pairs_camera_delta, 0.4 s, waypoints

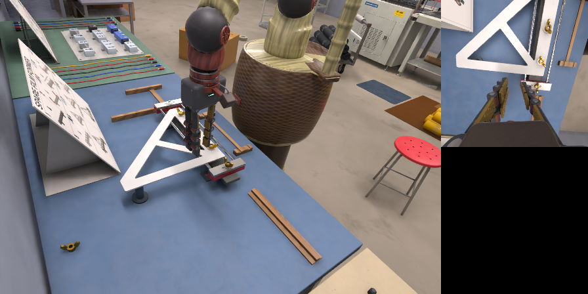R -52 -12 711, -10 76 64, 74 -37 56, 31. Base. Camera 605, 11 -77 -63

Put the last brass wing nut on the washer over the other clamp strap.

position x=-113 y=+10 z=-34 rotation rx=+3.2 ry=-23.6 rz=-18.9 | base forward=+0 left=+0 turn_left=+0.0
